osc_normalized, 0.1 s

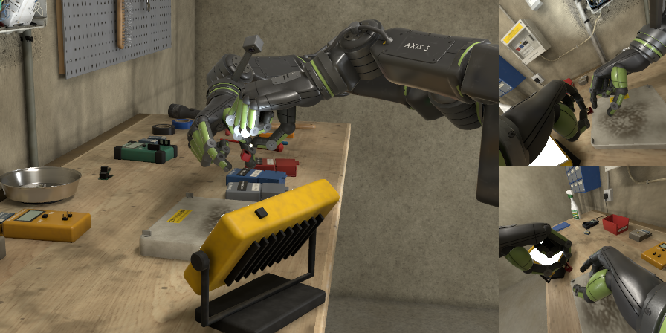R 448 -318 136, -2 79 -62, 100 6 4, 17, tips 15 25 124, 15 70 126, 6 44 74, -10 41 66, -21 39 59. L 457 -280 165, 19 -28 -94, -81 49 -31, 0, tips 18 -38 106, 20 -51 108, 7 -45 63, -10 -43 56, -22 -42 51. Camera 1053 546 397, -57 -78 -25, -81 58 2

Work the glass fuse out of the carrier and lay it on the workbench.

[-0.004, 0.006, 0.012, -0.022, -0.048, -0.094, 0.64, 0.000, 0.000, 0.000, 0.000, 0.000, 0.000, 0.000, 0.000, 0.000, 0.000, 0.000, 0.000, 0.000, 0.000, 0.000, 0.002, 0.009, -0.010, -0.009, 0.025, 0.031, 0.99, 0.000, 0.000, 0.000, 0.000, 0.000, 0.000, 0.000, 0.000, 0.000, 0.000, 0.000, 0.000, 0.000, 0.000, 0.000]
